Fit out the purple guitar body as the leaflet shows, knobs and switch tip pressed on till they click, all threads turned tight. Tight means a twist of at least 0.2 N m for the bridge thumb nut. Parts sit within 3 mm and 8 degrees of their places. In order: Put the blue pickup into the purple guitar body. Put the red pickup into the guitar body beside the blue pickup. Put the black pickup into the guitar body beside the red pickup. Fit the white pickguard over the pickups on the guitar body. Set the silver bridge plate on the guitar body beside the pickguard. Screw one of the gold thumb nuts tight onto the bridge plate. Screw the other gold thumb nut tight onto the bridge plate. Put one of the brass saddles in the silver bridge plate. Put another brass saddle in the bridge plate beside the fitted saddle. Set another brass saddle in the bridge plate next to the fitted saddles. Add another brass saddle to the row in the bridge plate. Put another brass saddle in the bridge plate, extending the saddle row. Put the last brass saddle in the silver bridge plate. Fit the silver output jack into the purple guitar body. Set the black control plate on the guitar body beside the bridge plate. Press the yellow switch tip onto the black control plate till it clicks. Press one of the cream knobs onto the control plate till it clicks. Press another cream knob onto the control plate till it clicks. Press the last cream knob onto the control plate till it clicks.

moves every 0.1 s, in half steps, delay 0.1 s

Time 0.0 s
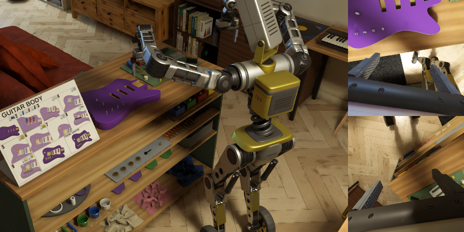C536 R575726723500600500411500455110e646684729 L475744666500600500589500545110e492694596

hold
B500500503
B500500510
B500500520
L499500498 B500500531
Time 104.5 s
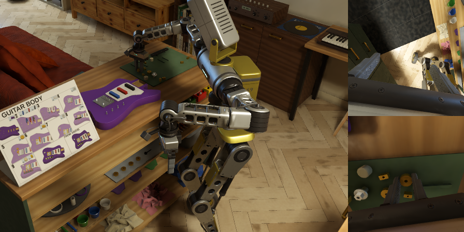C536 R459794761500600500417500556025e529721761 L505744510500600500476500597110e577694511

R491440478500490500500
R478450455500480500500
R466464433500470500500
R461472422500464500500
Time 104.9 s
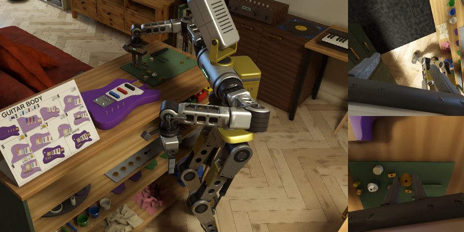C536 R456783754500600500411500547025e528720761 L505744510500600500476500597110e577694511

R461474419500464500500
R460476418500464500500
R458480419500464500500
R458484419500464500500
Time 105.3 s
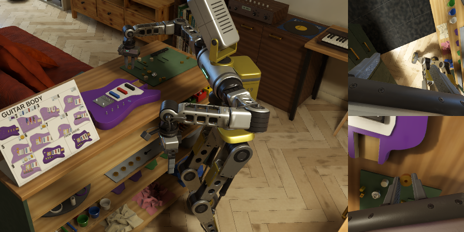C536 R447777736500600500402500520025e518722758 L505744510500600500476500597110e577694511

R460486418500464500500
R460486418500464500500
R457488417500464500500e437498458
R458496416500464500500
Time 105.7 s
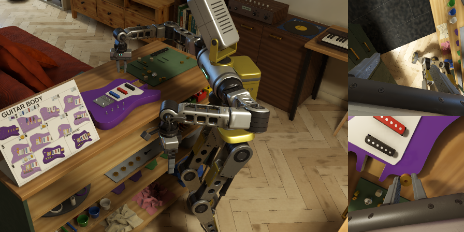C536 R438774718500600500400500492025e504724750 L505744510500600500476500597110e577694511

R460502418499464501500
R460508418499464501500
R458510416500464500500
R458512416500464500500
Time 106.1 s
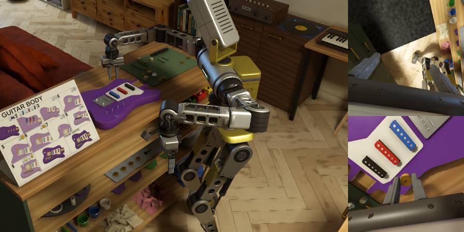C536 R429775699500600500406500465025e492724739 L505744510500600500476500597110e577694511

R458512419499464501500
R460516420499464501500
R460518420500464500500
R464518425501466501500
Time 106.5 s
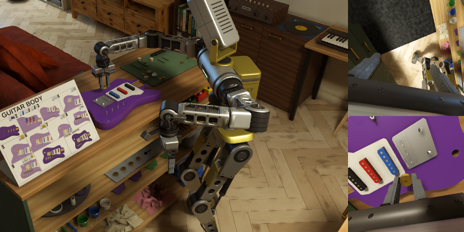C536 R420778681500600500420500441025e481726724 L505744510500600500476500597110e577694511

R469516433501470501500
R475512449500478500500
R482508465499484501500
R489504483
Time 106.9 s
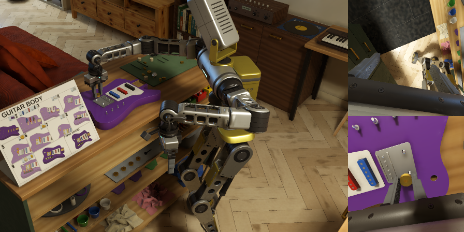C536 R414782668501600500433501425025e474727708 L505744510500600500476500597110e577694511

hold
R500500500500500500500
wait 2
R500502500
R500504500
R500510500
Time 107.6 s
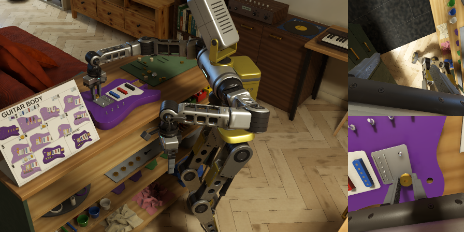C536 R413782667500600500435500424025e474727705 L505744510500600500476500597110e577694511

R500512500
R501516501
R501516501
R500510500
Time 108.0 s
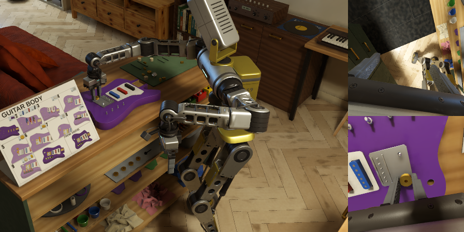C536 R413785667500600500435500424025e474728705 L505744510500600500476500597110e577694511

R500504500
hold
hold
R500504500500542500500
R500504500500586500500
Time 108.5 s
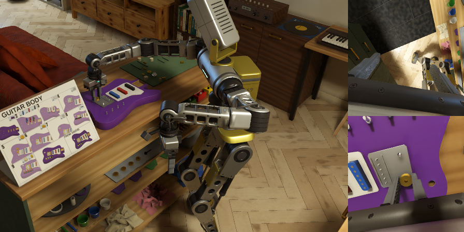C536 R413786667500600500435500424025e474729705 L505744510500600500476500597110e577694511

R500504500500602500500
R500504500500602500500
R501504501500602500500
R501504501500604500500
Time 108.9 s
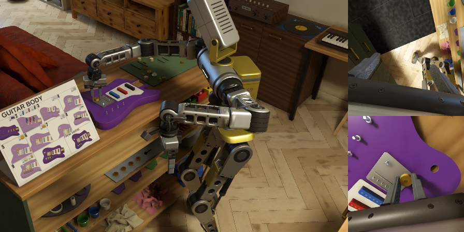C536 R413786667500600500401500483024e474729705 L505744510500600500476500597110e577694511

R501504501500604500500
R503504500500604500500
R503504500500604500500
R503504500500602500500
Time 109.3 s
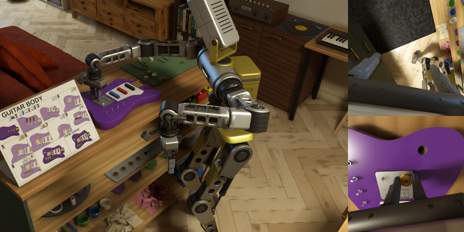C536 R413786667500600500418500557024e474730705 L505744510500600500476500597110e577694511

R503504500500602500500
R503504500500602500500
R503504500500604500500
R504502499499604499500
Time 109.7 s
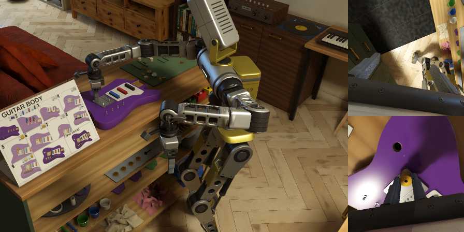C536 R412786667500600500481500598024e474730705 L505744510500600500476500597110e577694511

R504502499499602499500
R504502499500602500500
R503502497499604499500
R503502497499604499500
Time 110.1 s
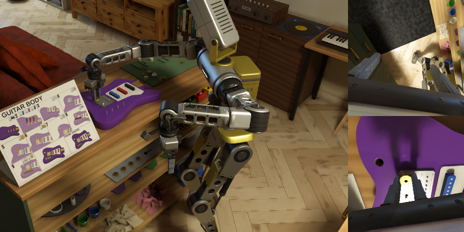C536 R413786667499600500555500583024e474731705 L505744510500600500476500597110e577694511

R503502497499602499500
R503502497499602499500
R503502497499602499500
R503502497499602499500
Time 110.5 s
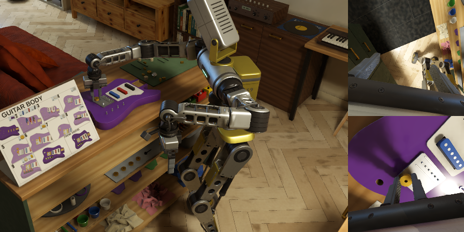C536 R413786667500600500598500521024e474732705 L505744510500600500476500597110e577694511

R502502496500604500500
R502502496500596500500
R500502497499558499500
R500502497500520500500
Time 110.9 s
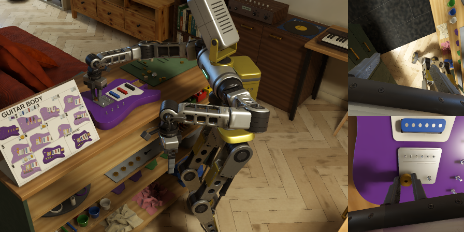C536 R413786667500600500585500448024e474733704 L505744510500600500476500597110e577694511

hold
hold
R500502497500500500511
hold
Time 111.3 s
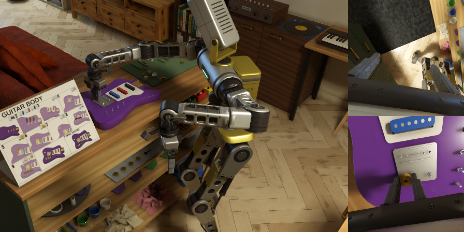C536 R413786667500600501580500440024e474733704 L505744510500600500476500597110e577694511

hold
hold
R500500500499492501500
R500500500500456500500
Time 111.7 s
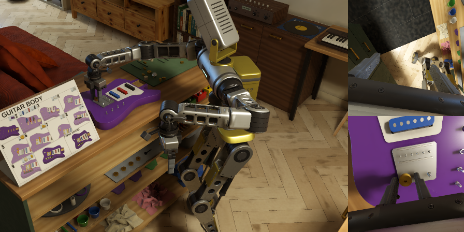C536 R413786667500600500580500440035e474733704 L505744510500600500476500597110e577694511

R500500500500418500500
R500498500500400500500
R500498500500396500500
R500500500500398500500
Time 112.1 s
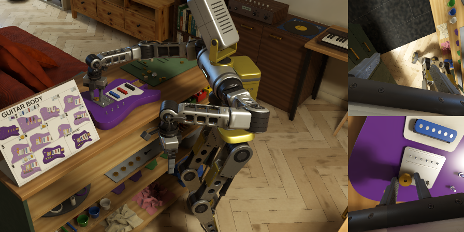C536 R413786667500600500599500488035e474732704 L505744510500600500476500597110e577694511

R499500501500398500500
R500500500500396500500
R501500501500398500500
R500500500500398500500
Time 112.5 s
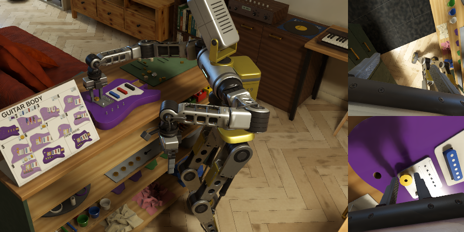C536 R413786667500600500579500561035e474732705 L505744510500600500476500597110e577694511

R500500500500396500500
R500500500500396500500
R500500500500398500500
R500500500500398500500
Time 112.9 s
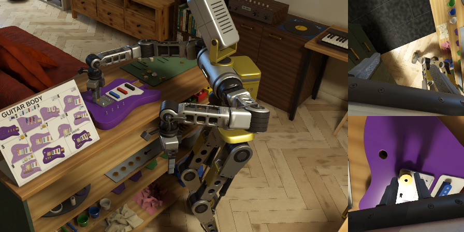C536 R413786667500600500513500599035e474731705 L505744510500600500476500597110e577694511

R500500500500398500500
R500500500500398500500
R500500500500396500500
R499500501500396500500
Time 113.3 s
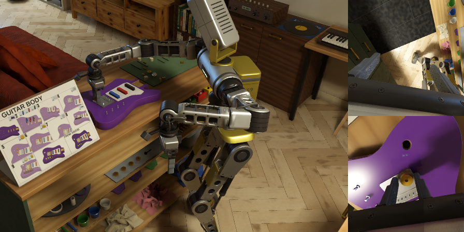C536 R413786667500600500440500580035e474730705 L505744510500600500476500597110e577694511

R500500500500398500500
R500500500500398500500
R500500500500398500500
R500500500500398500500
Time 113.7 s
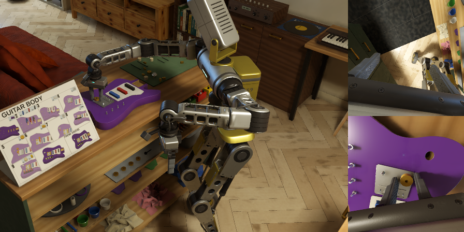C536 R413786667500600500401500514035e474729705 L505744510500600500476500597110e577694511

R500500500500404500500
R500500500500440500500
R500500500500478500500
hold
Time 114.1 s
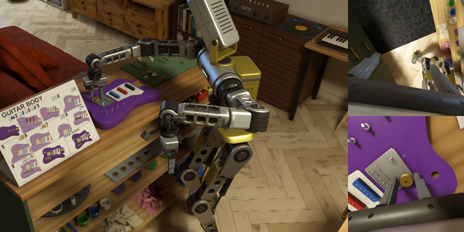C536 R413786667500600500413500452035e474729705 L505744510500600500476500597110e577694511

R500500500500500500465
hold
hold
hold
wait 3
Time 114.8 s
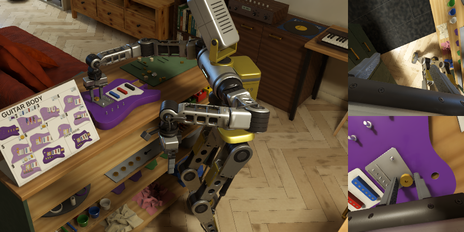C536 R413786667500600500413500450033e474729705 L505744510500600500476500597110e577694511

hold
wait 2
R500500500501544499500
R500500500501588499500
R500500500500602500500
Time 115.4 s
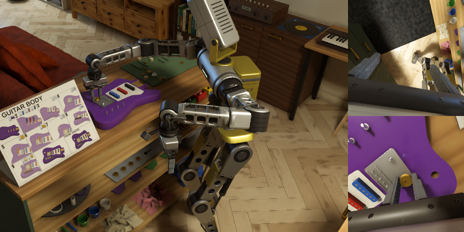C536 R413786667500600500408500462026e474729705 L505744510500600500476500597110e577694511

R501500501500604500500
R501500501500604500500
R503500500500604500500
R503500500500604500500
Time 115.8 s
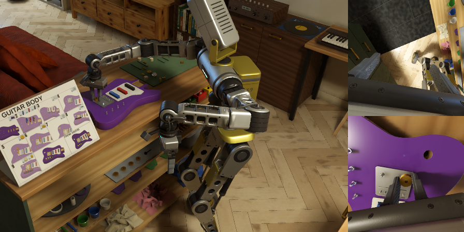C536 R413786667500600500408500538026e474730705 L505744510500600500476500597110e577694511

R503500500500602500500
R503500500500602500500
R503500500500604500500
R503500500500604500500
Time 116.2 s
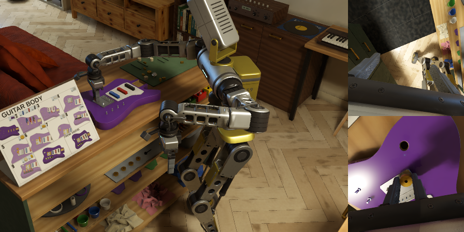C536 R413786667500600500461500592026e474730705 L505744510500600500476500597110e577694511

R504498499500604500500
R504498499499604499500
R504498499499602499500
R503498497500602500500
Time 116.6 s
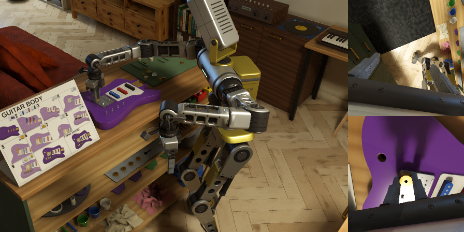C536 R413786667500600500539500592026e474731705 L505744510500600500476500597110e577694511

R503498497499604499500
R503498497499604499500
R503498497500604500500
R503498497500602500500
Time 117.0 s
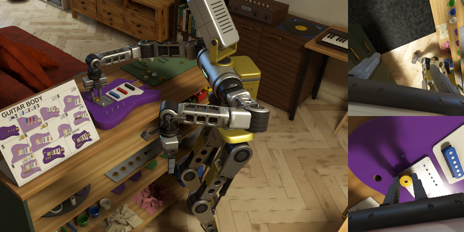C536 R413786667500600500592500538026e474732705 L505744510500600500476500597110e577694511

R503498497500602500500
R502498496500604500500
R500498497500596500500
R500498497500560500500
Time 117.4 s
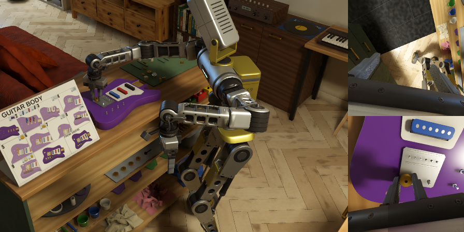C536 R413786667500600500592500461026e474733704 L505744510500600500476500597110e577694511

hold
hold
hold
R500498497500500500510
